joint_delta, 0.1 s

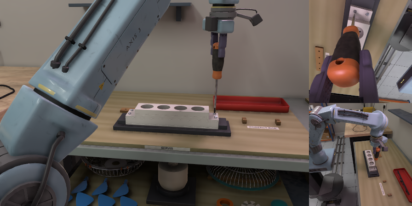R joints 43 38 29 64 -48 98 -164, 583 -284 240, 0 0 -100, -89 -45 0, 31. Torso joints 430. Base. Camera -241 -236 367, 94 15 -32, 16 -99 -1

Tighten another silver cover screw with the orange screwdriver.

R504502505508501489479469 B500500500
